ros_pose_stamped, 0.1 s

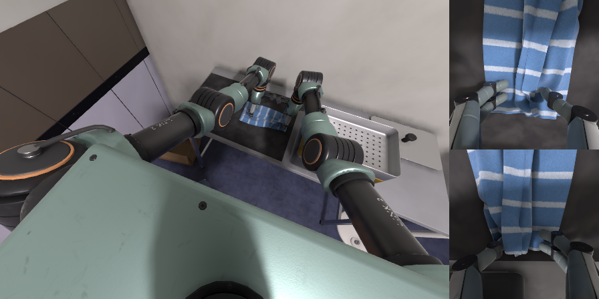R 659 -83 820, 1 0 -100, 100 1 1, 49, tips 0 -34 145, 12 31 146, -12 32 146. L 665 85 821, 1 0 -100, -100 -1 -1, 53, tips 0 36 146, 12 -33 147, -12 -35 146. Base. Camera 112 24 1426, 42 17 -89, 37 -93 0
right_pose: {position: {x: 0.6586, y: -0.0826, z: 0.8198}, orientation: {x: 0.704, y: 0.710, z: 0.005, w: 0.002}}
right_gripper: {position: 0.0490}
right_thumb: {thumb_x: 0.0000, thumb_y: -0.0343, thumb_z: 0.1453}
right_index: {index_x: 0.0115, index_y: 0.0313, index_z: 0.1462}
right_middle: {middle_x: -0.0115, middle_y: 0.0323, middle_z: 0.1461}
left_pose: {position: {x: 0.6652, y: 0.0854, z: 0.8206}, orientation: {x: -0.710, y: 0.705, z: -0.002, w: 0.004}}
left_gripper: {position: 0.0534}
left_thumb: {thumb_x: 0.0000, thumb_y: 0.0365, thumb_z: 0.1455}
left_index: {index_x: 0.0115, index_y: -0.0331, index_z: 0.1467}
left_middle: {middle_x: -0.0115, middle_y: -0.0349, middle_z: 0.1464}
base: {forward: 0.0000, left: 0.0000, turn_left: 0.000}

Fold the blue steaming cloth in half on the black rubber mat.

right_pose: {position: {x: 0.6595, y: -0.0826, z: 0.8175}, orientation: {x: 0.704, y: 0.710, z: 0.005, w: 0.003}}
right_gripper: {position: 0.0478}
right_thumb: {thumb_x: 0.0000, thumb_y: -0.0329, thumb_z: 0.1452}
right_index: {index_x: 0.0115, index_y: 0.0322, index_z: 0.1463}
right_middle: {middle_x: -0.0115, middle_y: 0.0312, middle_z: 0.1463}
left_pose: {position: {x: 0.6668, y: 0.0849, z: 0.8183}, orientation: {x: -0.709, y: 0.705, z: -0.005, w: 0.006}}
left_gripper: {position: 0.0507}
left_thumb: {thumb_x: 0.0000, thumb_y: 0.0344, thumb_z: 0.1458}
left_index: {index_x: 0.0115, index_y: -0.0330, index_z: 0.1468}
left_middle: {middle_x: -0.0115, middle_y: -0.0347, middle_z: 0.1464}
base: {forward: 0.0001, left: 0.0000, turn_left: 0.000}
